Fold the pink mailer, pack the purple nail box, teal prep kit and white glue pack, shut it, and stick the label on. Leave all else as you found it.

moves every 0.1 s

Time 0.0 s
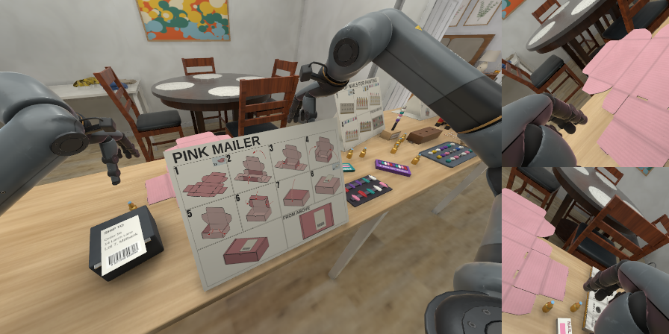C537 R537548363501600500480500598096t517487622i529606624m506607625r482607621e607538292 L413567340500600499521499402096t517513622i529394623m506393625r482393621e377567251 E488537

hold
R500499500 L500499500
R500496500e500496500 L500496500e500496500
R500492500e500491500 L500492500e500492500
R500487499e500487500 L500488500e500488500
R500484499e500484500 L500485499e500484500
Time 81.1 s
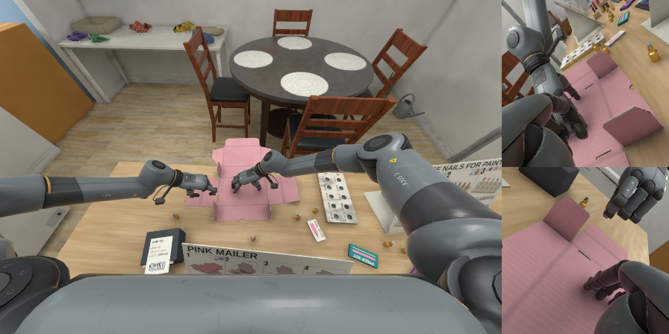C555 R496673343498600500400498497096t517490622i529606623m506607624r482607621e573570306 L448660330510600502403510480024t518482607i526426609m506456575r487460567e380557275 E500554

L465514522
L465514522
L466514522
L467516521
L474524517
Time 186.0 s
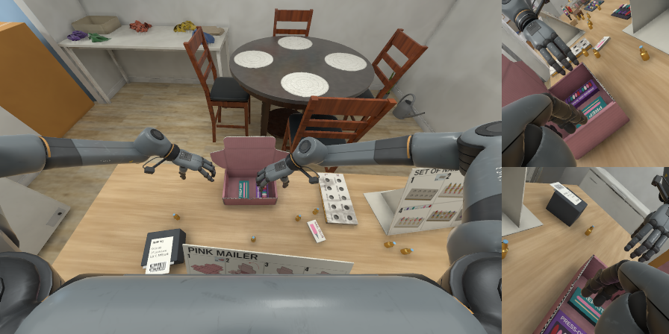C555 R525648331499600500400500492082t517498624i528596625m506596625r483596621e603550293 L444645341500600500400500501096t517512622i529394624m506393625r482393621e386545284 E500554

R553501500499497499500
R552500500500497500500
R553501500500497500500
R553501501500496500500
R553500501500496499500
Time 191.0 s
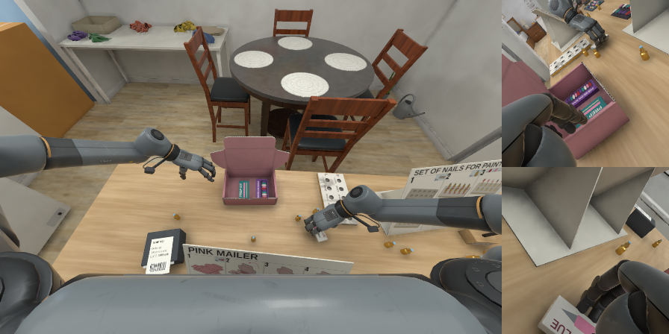C555 R567670295500600500404500472035t517518623i526569625m506569625r485569621e622554265 L444645341500600500400500501096t517512622i529394624m506393625r482393621e386545284 E500554

R499475500e503482496
R500470500
R501460502500502500500
R503461513500503500500
R507475533499504500500
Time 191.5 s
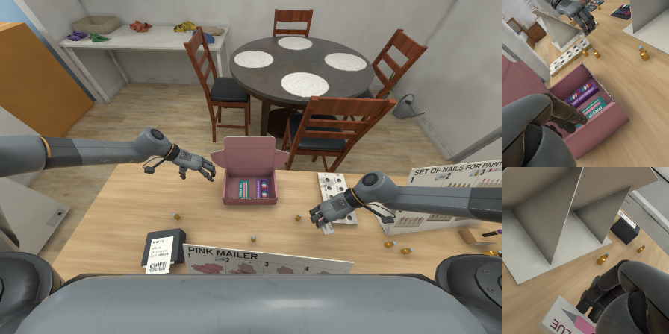C555 R568652299500600501403501475035t517518623i526569625m506569625r485569621e624542260 L444645342500600500400500501096t517512622i529394624m506393625r482393621e386545285 E500554

R510489549499504500500
R511494555500504501500
R512494555500504501500
R512493553500504500500
R499494542500504499500
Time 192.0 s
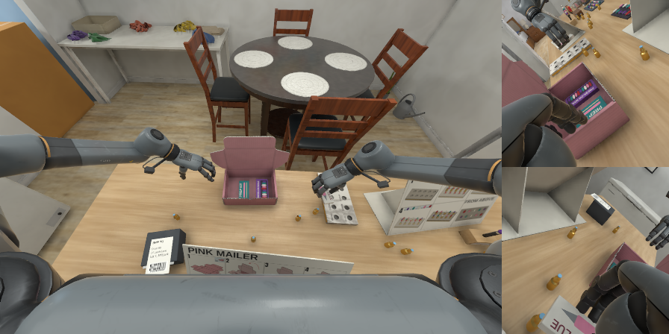C555 R574648327500600499402500482035t517518623i526569625m506569625r485569621e620546270 L444645341500600500400500501096t517512622i529394624m506393625r482393621e386545284 E500554

R475496524501504499500
R455498508501504500500e491500517
R447500501500503500500e490500516
R445500499500504500500e489502517
R445500499500504500500
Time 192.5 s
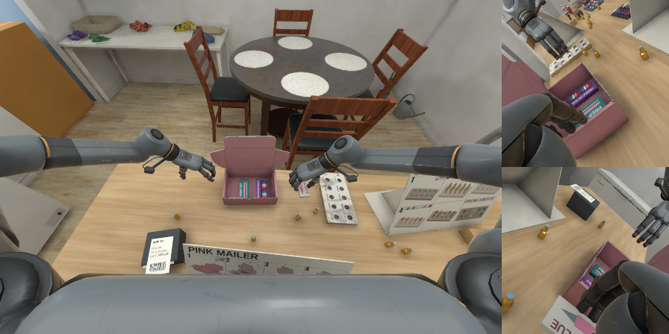C555 R549648331500600499401500490035t517518623i526569625m506569625r485569621e614548281 L444645341500600500400500501096t517512622i529394624m506393625r482393621e386545284 E500554

R446498499501504500500t500517497
R445500498501504500500
R445500500500504501500
R446500501500503501500
R452504510500503500500
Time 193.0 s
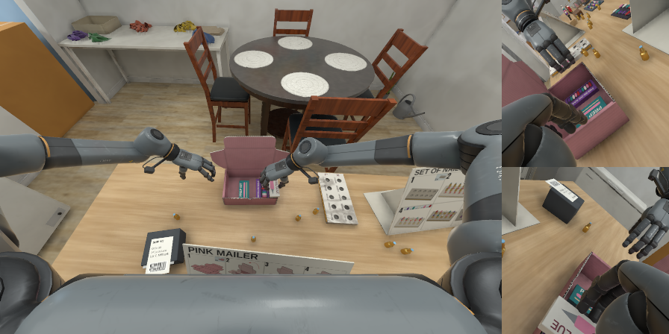C555 R520648332500600500400500496035t517518623i526569625m506570625r485569621e603550294 L444645341500600500400500501096t517512622i529394624m506393625r482393621e386545284 E500554

R462511527500504500500
R476520533
R490530522501502501500
R499533511
R502531505
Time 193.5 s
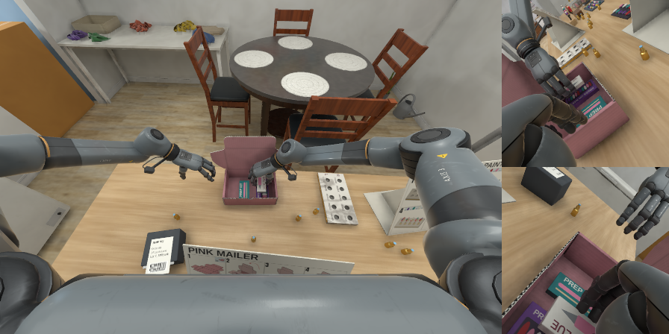C555 R511662344500600499400500500035t516518623i526569625m506570625r485569621e590562301 L444645341500600500400500501096t517512622i529394624m506393625r482393621e386544284 E500554

R501525503
R501520502
R501514501
R500507500
hold
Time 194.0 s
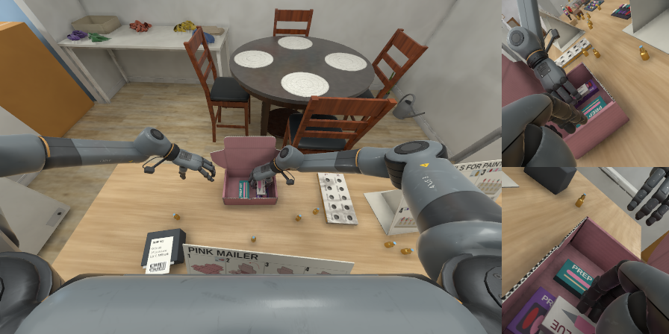C555 R511670344500600500400500500035t516518623i526569625m506569625r485569621e587569300 L444645341500600500400500501096t517512622i529394624m506393625r482393621e386545284 E500554

hold
hold
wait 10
L499499501499499499500t500498501m500501500r500501500
R500504500 L496498506496494496500t500487502i499506501m500506500r501506500
R500507500 L493496511493490493500t500481502i499511501m500512500r501512500
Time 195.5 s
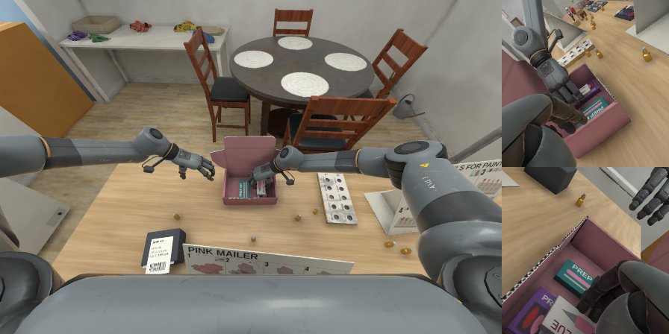C555 R511670345499600500400499500035t516518623i526569625m506569625r485569621e586570301 L443645342502600497400502497096t517509623i529396624m506395625r482395621e386545284 E500554

R500507499 L492495513491487491500i499511501m500512500r501511500
L491496514490487491500t499496500i499512500m500512500r501511500
Rt502517497r500498500 L491496515490487491500t500499500i500502500m500501500r501506500
L492496515490487491500t500490500i500504500m500502500r501506500
L491497514490487491500t500497500i500501500m500502500r500501500
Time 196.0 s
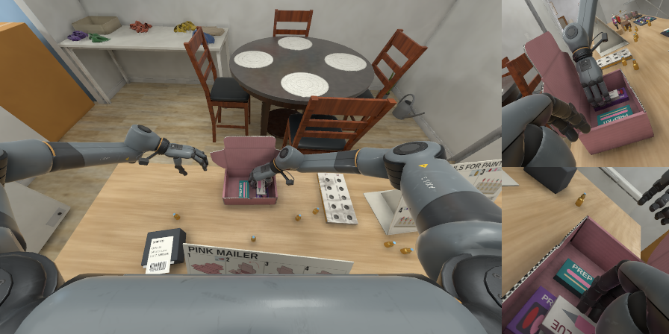C555 R511670345500600501400500500035t517518623i526569624m506569625r485569621e586570301 L439642349521596483405516471068t517493624i528409625m506407625r484410621e387550285 E500554

L492497514490486491500i500504500m500505500r500503500
L496499515491486491500i500503500m500505500
L501501516491487491500t500495500m500501500
L503502516490487491500t501485499i500507500m500503500
L503502516490487491500t500499500i500501500m500501500
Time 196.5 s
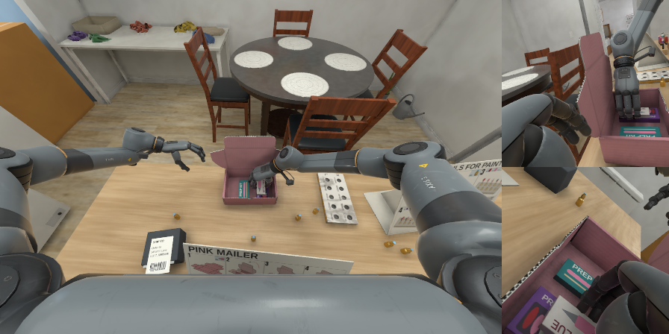C555 R511670345500600501400500500035t517518623i526569624m506569625r485569621e586570301 L439641356543586474420523445056t517486624i527415625m506412625r484413621e389557287 E500554

L502503516490487491500t500507500
L502503516490487491500
L502503515491486492500
L503502515491486492500
L503502515490487491500
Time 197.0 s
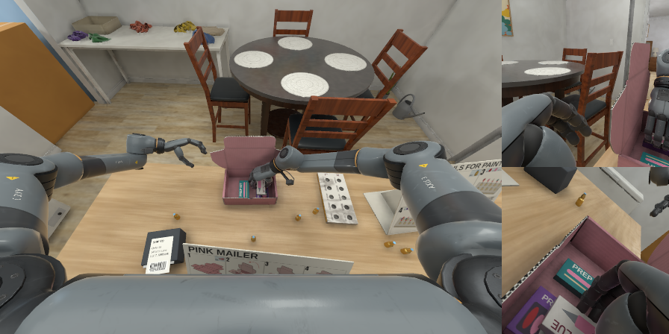C555 R511670345500600501400500500035t517518623i526569624m506569625r485569621e586570301 L441641364563573473440523423062t517492624i527415625m506413625r484413621e392564289 E500554

L503503515490487491500
L503504515491487491500e506508501
L503503514491487491500
L503502515490487491500
L503503515490486492500
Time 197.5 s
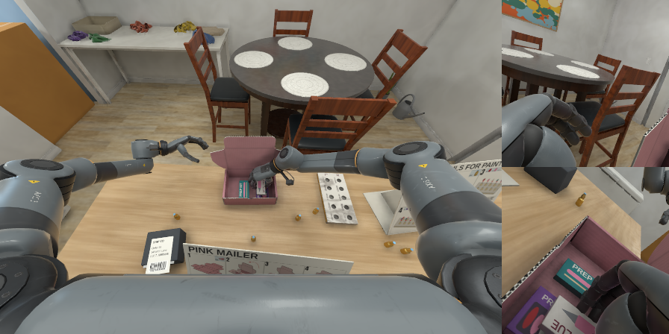C555 R511670345500600501400500500035t517518623i526569624m506569625r485569621e586570301 L443642372580556478464515408062t517493624i527415625m506413625r484413621e396570290 E500554

L503503514490486492500
L503503514491487491500
L504503514491487491500
L506503513491487492500
L519502510494492495500
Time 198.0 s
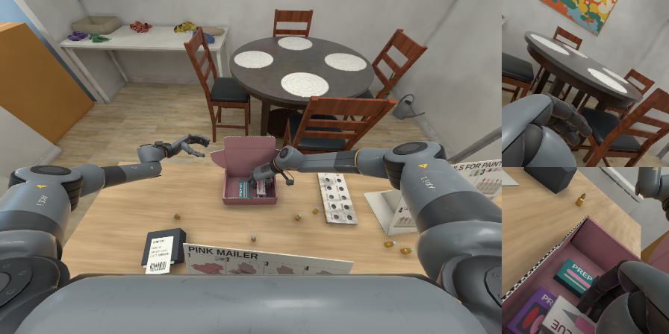C555 R511670345500600501400500500035t517518623i526569624m506569625r485569621e586570301 L446642379592539492490502401062t517493624i527415625m506413625r484413621e397574289 E500554

L530503506
L523503503
L508501501
hold
hold
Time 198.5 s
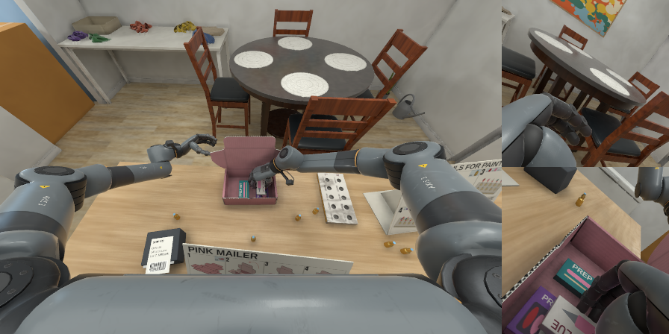C555 R511670345500600501400500500035t517518623i526569624m506569625r485569621e586570301 L454643380592537493493500400062t517493624i527415625m506413625r484413621e398575289 E500554

hold
hold
L500502502
L500502503
hold
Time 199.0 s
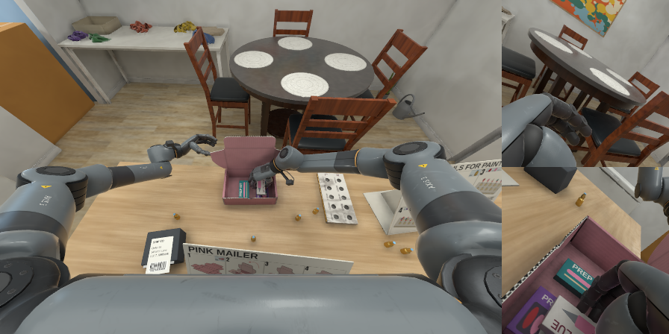C555 R511670345500600501400500500035t517518623i526569624m506569625r485569621e586570301 L454643381592537493492500400062t517493624i527415625m506413625r484413621e399575290 E500554

hold
hold
L507501498
L513502494
L512502489
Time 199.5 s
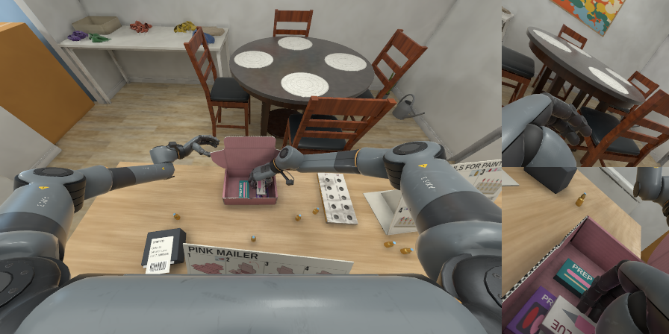C555 R511670345500600501400500500035t517518623i526569624m506569625r485569621e586570301 L458643379592537493492500400062t517493624i527415625m506413625r484413621e398575289 E500554

L507501485
L502500483
L500501482
L500502481
L501503481
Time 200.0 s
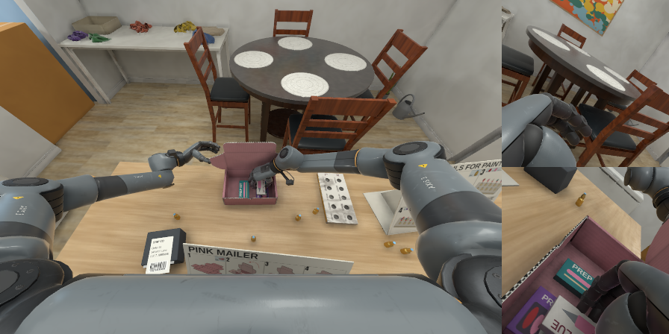C555 R511670345500600501400500500035t517518623i526569624m506569625r485569621e586570301 L459644369592538493493500400060t517491624i527415625m506413625r484413621e391574282 E500554

Rt503517497m500496499r500497499 L504503483t499501500
L508503485t499503500
L512503487t499504500
L515502489t499506500
L517501492t499506499
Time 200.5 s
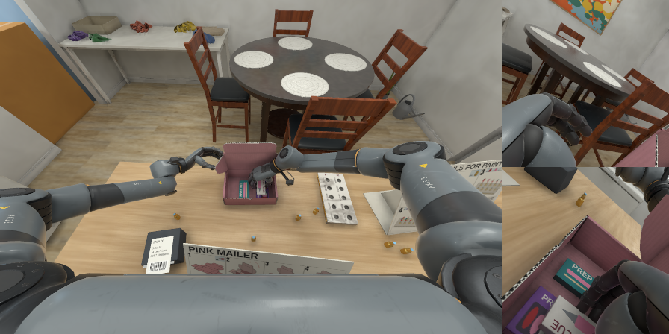C555 R511670345500600501400500500035t517518623i525569624m506569624r485568621e586570301 L463644361592538493493500400059t516490624i527415625m506413625r484413621e388575277 E500554

L519500495t500506499e501503499
L521499499t501506499
L521498503
L520498508
L519499514
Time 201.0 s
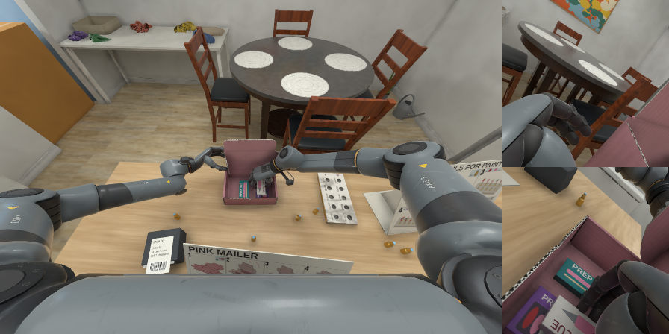C555 R511670345500600501400500500035t517518623i525569624m506569624r485568621e586570301 L473644362592537493492500400066t516496623i527415625m506413625r484413621e390577278 E500554

L516501518t502500501
L513503519t501499501
L510503520t501497501
L508503521t500495501
L505504521t500494501
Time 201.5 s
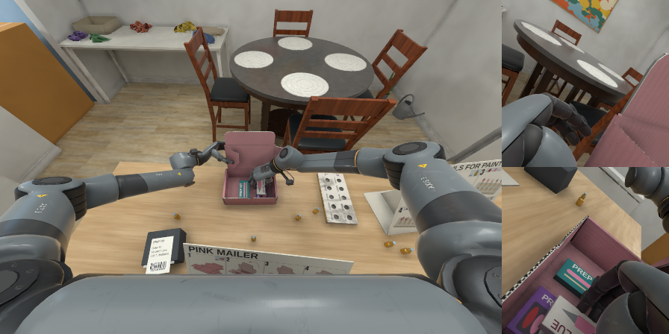C555 R511670345500600501400500500035t517518623i525569624m506569624r485568621e586570301 L479644372593537493492500400067t518497624i527415625m506413625r484413621e397579286 E500554

L504504520t499493501
L502504513t499493500
L500502503t499493500
L497500481
L492497464t498494500
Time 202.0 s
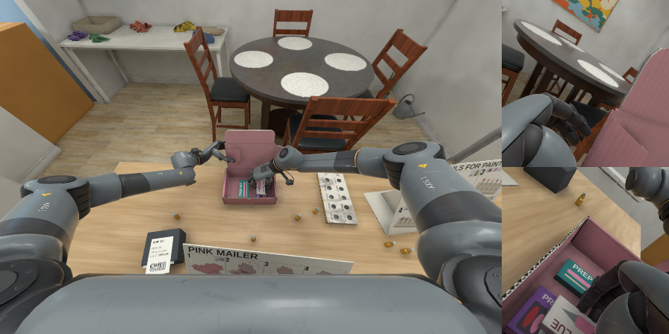C555 R511670345500600501400500500035t517518623i526569625m506569624r486568621e586570301 L478645370592537493492500400061t518492624i527415625m506413625r484413621e398579286 E500554

L481498463
L471499472
L464499487t500500499
L464498499t500503500
L476498503
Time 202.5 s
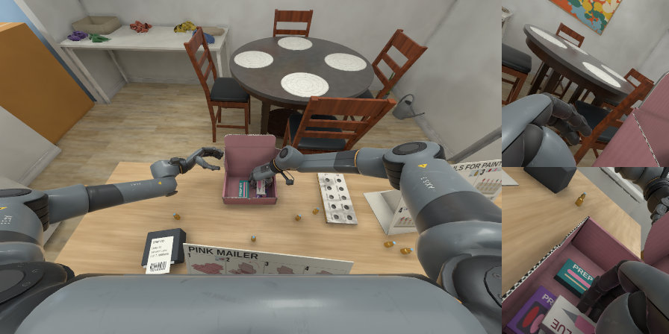C555 R511670345500600501400500500035t517518623i526569625m506569624r486568621e586570301 L462644361592538494493500400060t516490624i527415625m506413625r484413621e387574276 E500554

Rt501517497r500498499 L491499501t501503500
L499501500
hold
hold
R501503499t501510499i500494499m500498500r500499500 L479501497t500495500i500504500m500505500r500504500
R501500499t500502500i500499500m500499500r500499500 L461501492501501501500t500490500i499509500m500510500r501509500
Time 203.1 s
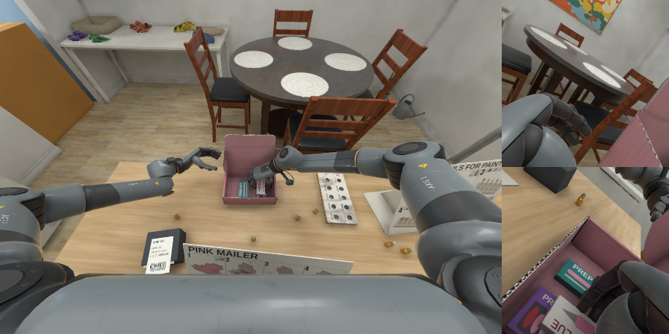C555 R511670345500600500400500500035t517518623i526569625m506569625r485569620e586570301 L458644360592537493492500400060t517491624i527415625m506415625r484414621e386572275 E500554

Rt500499500i500501500m500501500r500501500 L468500487505504504500t500488500i499511500m500512500r501511500
Rt500499500i500501500m500501500r500502500 L489500484510508508500t500489500i499512500m500512500r501512500
Rt500499500i500502500m500502500r500503500 L500500482512510510500t500490500i499513500m500513500r501512499
R501497498t500498500i500502500m500503500r500503500 L503500482512510511500t500491500i499512500m500512500r501513499
R501482493t500493500i501510500m500510500r499509500 L502500481512510511500t500491500i499507500m500506500r501506500
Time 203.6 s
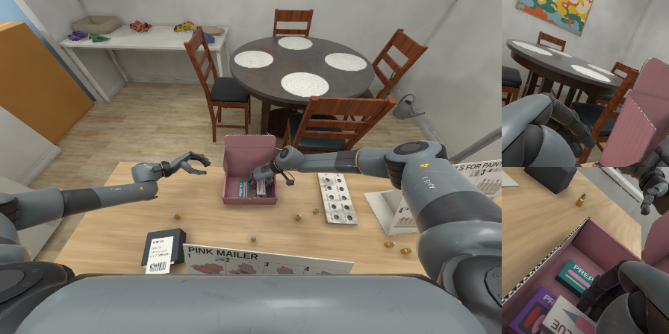C555 R511670344500600500400500500040t517515624i526572625m506572625r485572621e587569300 L450644351585552489478514403024t517475624i525434625m506434625r486433621e381567271 E500554

R500467487t500489500i501514500m500514500r499513500 L501500481513510510500t500499499i500503499m500502499r500504500
R499461480t500493500r499512500 L500500481513510510500t501490497i499508497m500505498r500502500
R501463476t500498500 L501500481512510510500t500497500i500501500m500501500
R508467477 L501499481512510511500t500495499i500503499m500501499
R516472481 L502500482512510511500t501489497i500506498m500503499
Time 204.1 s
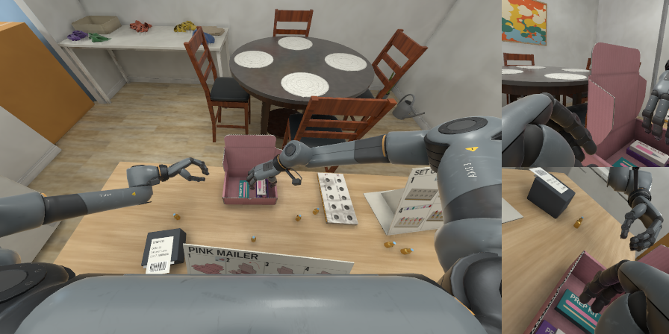C555 R513651334500600501400500501062t517507624i527586625m506586625r484586621e597552299 L450645341570570488456530415011t517467623i525441624m506439624r486438621e378563266 E500554

R528478486 L506501484512510510500t500501500i500499500m500500501
R537482490 L511502486512510510500t500497499i500500501m500501500
R541484492 L515502489512510510500t499507503i501494502m500498501
R540485494498500500500 L517502491512510510500
R531491502495505503500 L518502491512510511500
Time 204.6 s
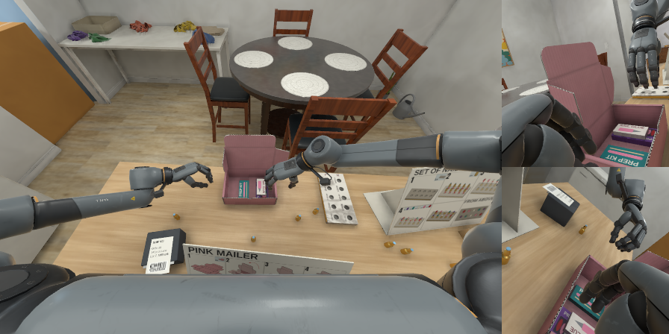C555 R531640328499600500400499501062t517507624i527586625m506586625r484586621e610543286 L455646335553584495435537433011t517467623i525439624m506439624r486438621e377562264 E500554

R522498512492510507500 L518503491512510511500m500499500
R519501517490513509500 L518503493512510510500
R519502518490513509500 L518502495512509510500
R519502517490513509500 L520501497512509510500
R518501516490513508500 L520500498512510510500
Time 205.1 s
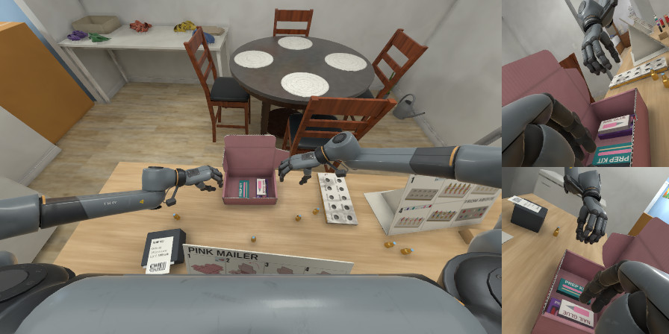C555 R542640335482597485404486524062t517507624i527586625m506586625r484586621e614549280 L465648331536593507418535455014t517468624i525438625m506438624r486438621e378563265 E500554

R518501516490514508500 L520501498512510511500
R518501517491514509500 L520501498512510511500
R519502516491513509500 L520501499512510510500
R519502516491513509500 L519501499512510510500
R519502516490513509500 L520501498512510510500
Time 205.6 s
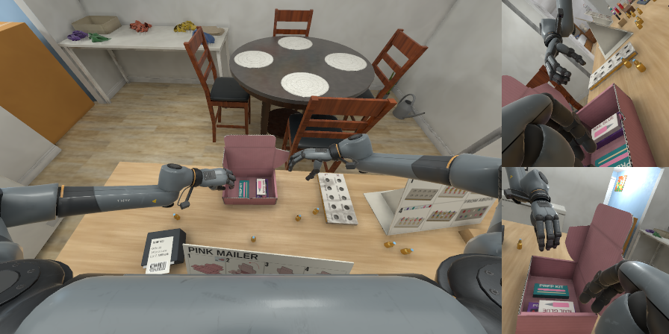C555 R551640344462589475416478550062t517507624i527586625m506586625r484586621e615555279 L475648331520595524405525479014t517468624i525438625m506438624r486438621e381562273 E500554

R518501516490513508500 L519501498513510510500
R518501515491513508500 L519502498512510510500
R517502515491513509500 L519504500511509510500
R509502517490513509500 L518517509507505506500
R501503520490513508500 L516532519
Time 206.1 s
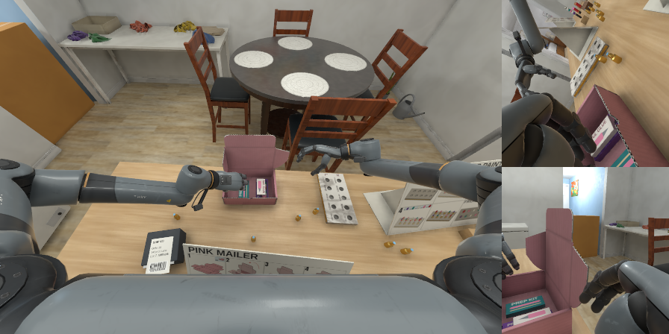C555 R559640353441576471435477573062t517507624i527586625m506586625r484586621e612562280 L485652333509591541401511498014t517468624i525438625m506438624r486438621e388563285 E500554

R496503522491513508500 L509540524500500500500
R494503522491514509500 L502542523
R493502521490513509500 L499533515
R494502520490513508500 L499521507
R495502519491513508500 L500515504
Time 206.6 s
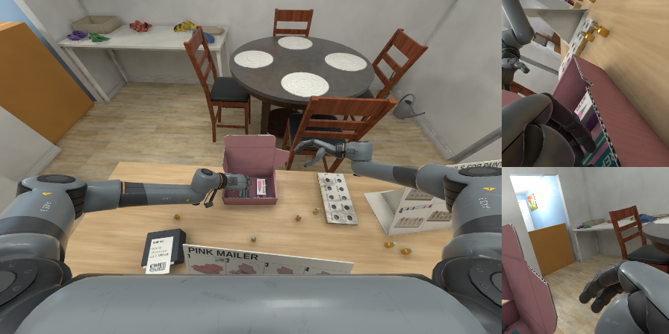C555 R555641364423559475459484590062t517507624i527586625m506586625r484586621e607569284 L488670342509591541401511499014t517468624i525438625m506438624r486438621e398579286 E500554

R495502520491514509500 L500515502
R494502521491514509500 L498512501
R493504522490513509500 Li500496502
R493505524490513508500 Li500495502
R491504522491513508500e492506505 Li501494502
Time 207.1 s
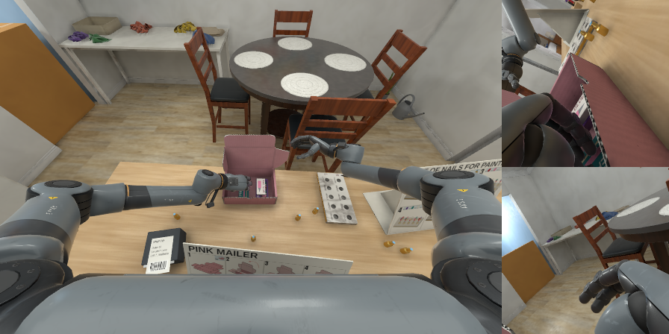C555 R552642377410542487484496599062t517507624i527586625m506586625r484586621e602576287 L489672344511591541401512499012t517468624i525442623m506438624r486438621e398582286 E500554

R480503514494508505500 Li501493503
R470503507 Li501492503
R477502504
Li501491503
R499502502 Li501491503
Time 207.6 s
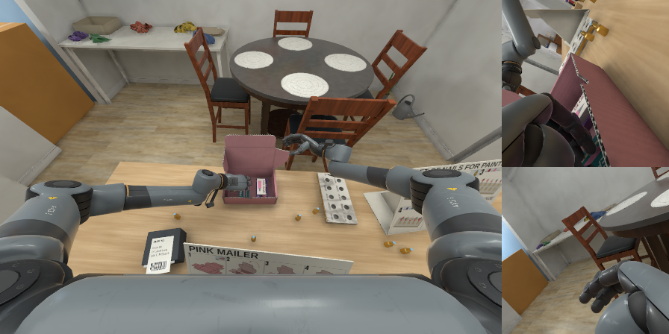C555 R543642380408537492491500600062t517507624i527586625m506586625r484586621e599577289 L489672344511591541401513499012t517468624i525441624m506438624r486438621e399582286 E500554

Li501490503
R499502501
R493502499 Li501489503
R488502495
R489502490 Li501488503
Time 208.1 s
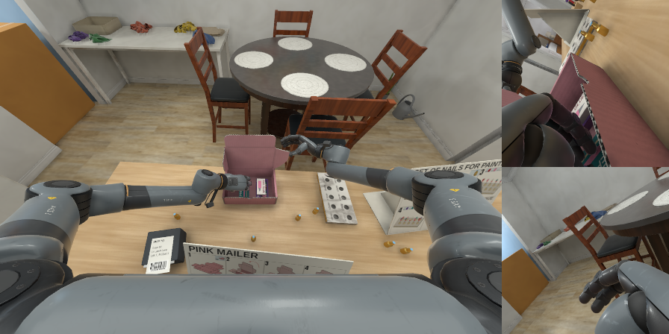C555 R540643379408538492491500600062t517507624i527586625m506586625r484586621e600577288 L488671344511591541401512499013t517468624i525440624m506438624r486438621e398581286 E500554

R494502486
R499502484 L498512502i501488503
R502502483 Li501488503
R501502483 Li501487503
R499504482
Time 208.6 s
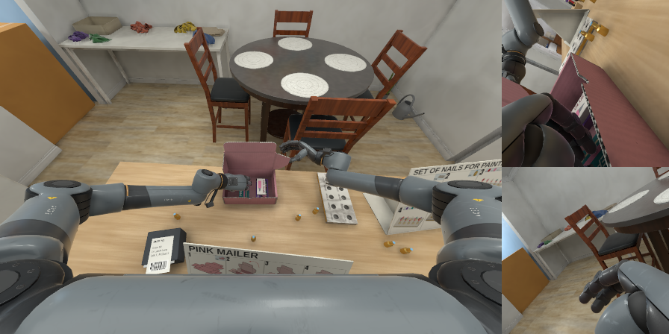C555 R538643369408538492491500600060t517510624i527586625m506586625r484586621e607576281 L488671344511591541401512499013t517468624i525440624m506438624r486438621e398581286 E500554

R496505484 Li501486503
R493504486t500496500
R489503488t500494500
R486503490t500493500 Li501485503
R484501493t500492500
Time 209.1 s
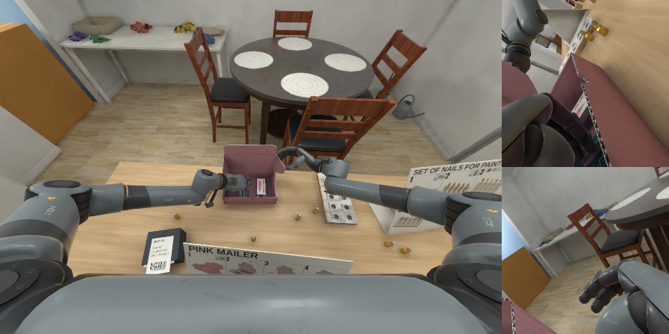C555 R534644361408538492491500600058t516511624i527586625m506586625r484586621e610578275 L488671344511591541401512499013t517468624i525440624m506438624r486438621e398581286 E500554

R482501496
R481500500t501494499 Li501485503
R480500504 Li501485503
R480499510 Li501484503
R482500515
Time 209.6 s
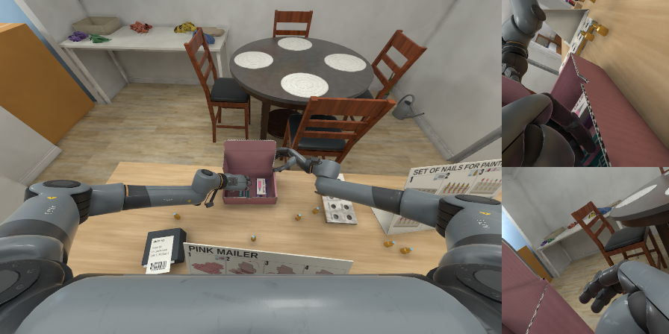C555 R524643361408538492491500600066t516503623i527586625m506586625r484586621e608581276 L488671344511591541401512499013t517468624i525439624m506438624r486438621e398581286 E500554

R485502519t501501501
R488504521t501502501
R491504521t500504501
R493504521t500505501
R496505522t499506500 Li501484503
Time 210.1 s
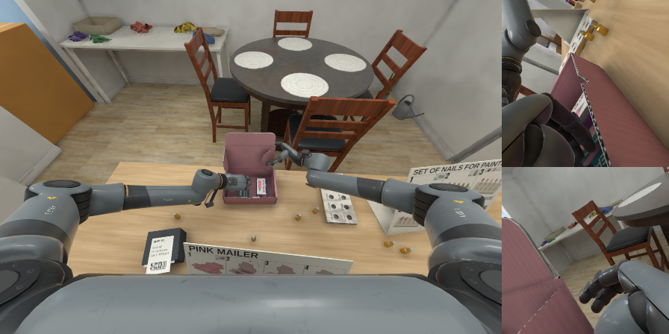C555 R518643370408537491491500600066t518503624i527586625m506586625r484586621e601582284 L488671344511591541401512499014t517468624i525438625m506438624r486438621e398581286 E500554

R498506522t499506500
R499504515t498507500
R501503504
R505501483t498506500
R511499465
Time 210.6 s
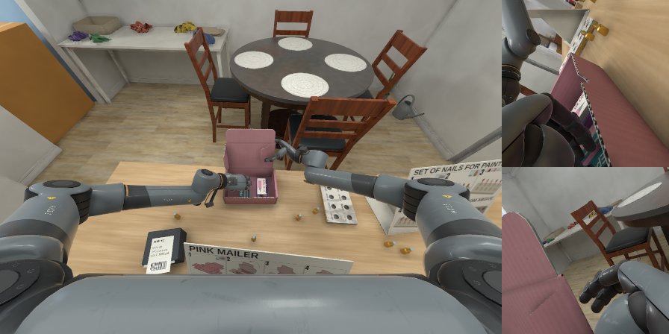C555 R518644372408538491491500600061t517508624i527586625m506586625r484586621e600582285 L488671344511591541401513499014t517468624i525437625m506438624r486438621e399581286 E500554

R520499465t499504500 Li501486502
R529500474t500502500
R536500490t501499500 Li501489502
R538499501t501497500 Li501490502
R525499505t501497500
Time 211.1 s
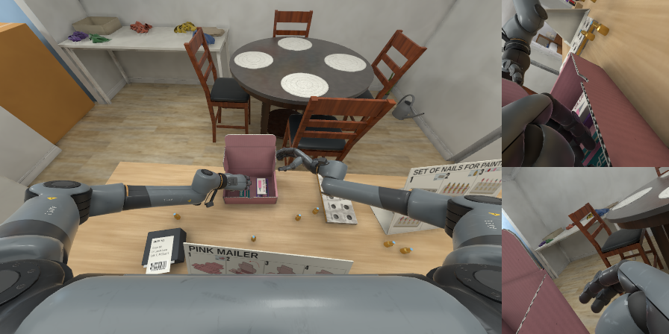C555 R533643360408538492491500600059t517510624i527586625m506586625r484586621e611577274 L488671344511590541401513499015t517468624i525435625m506438624r486438621e399582286 E500554

Li501491502
Li501491502
Rt500499500 Li501492502
hold
Li501493502
R501502503
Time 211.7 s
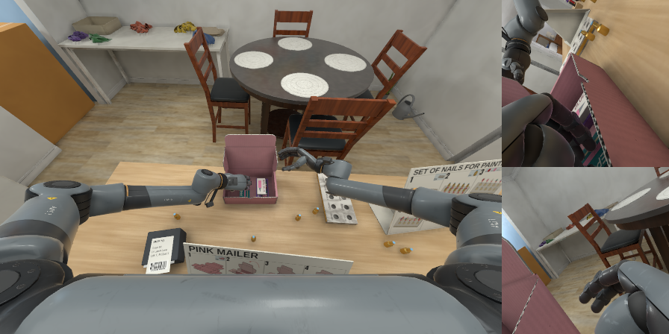C555 R535643360408538492491500600061t517508624i527586625m506586625r484586621e611576274 L488671344511590541401513499015t517468624i525436625m506438624r486438621e398582286 E500554

R500503505
Li501493501
hold
Li501494501
hold
R501498504500500499500
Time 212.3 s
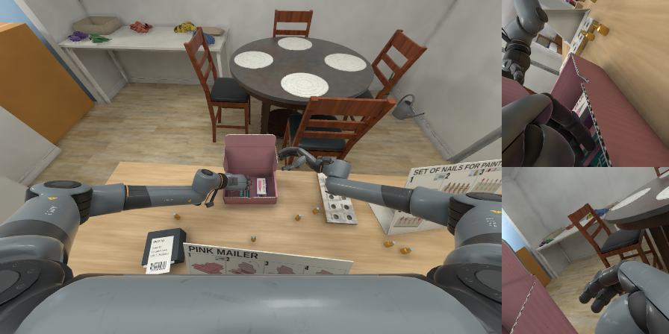C555 R535643361408538492491500600061t517508624i527586625m506586625r484586621e611577275 L488671344511590541401513499015t517468624i525436625m506438624r486438621e398582285 E500554

R501485513501497494500 Li500495502
R500471522502493489500
R499465527503491487500
R498466527503491487500
R495467527502491487500 Li500495501
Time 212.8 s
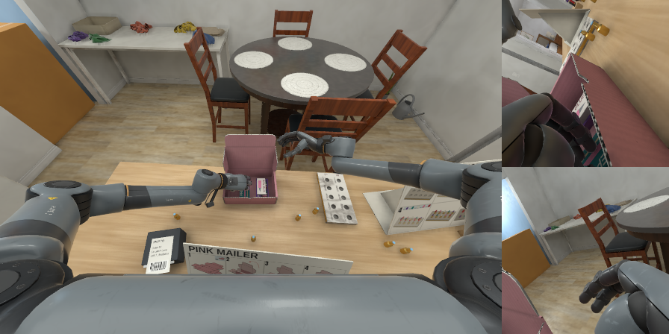C555 R535629370417554484479498598061t517508624i527586625m506586625r484586621e610562285 L488671344511590541401513499014t517468624i525437625m506438624r486438621e399582285 E500554

R492467527502491487500
R490467528503491487500
R487470526503492487500
R473479516
R460488506 Li500496502
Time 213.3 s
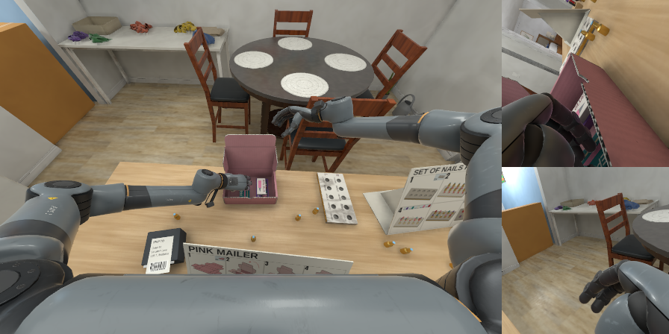C555 R528613382433570476466500594061t517508624i527586625m506586625r484586621e600545297 L488671344511590541401513499014t517468624i525437625m506438624r486438621e399582285 E500554

R454494501
R453494501500500500500
R454498498
R457500495
R475500486
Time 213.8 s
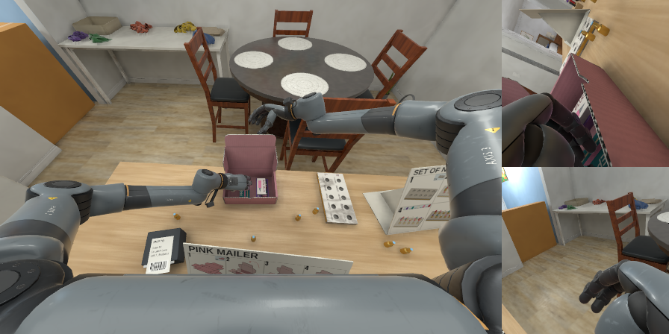C555 R504611380434571476466500594061t517508624i527586625m506586625r484586621e592544303 L489671344511590541401513499014t517468624i525438625m506438624r486438621e399582286 E500554

R493499477
R502499474 Li500496501
R502500475
R500503477
R499508479 Li500496501
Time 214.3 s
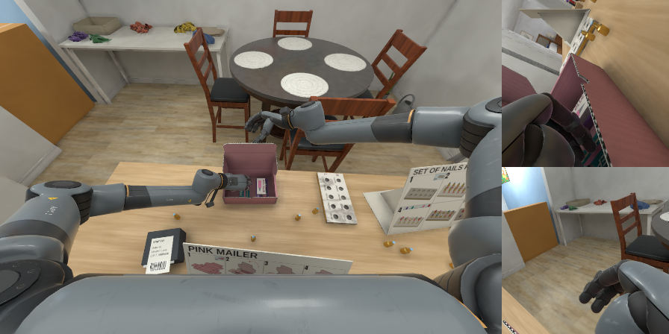C555 R502610366433571477466499594061t517508624i527586625m506586625r484586621e599542298 L488671344511590541401513499014t517468624i525438625m506438624r486438621e398582286 E500554

R500513481
R500518484
R500522488t499496500
R500524491t498493500
R499526494t496490500 Li500497501
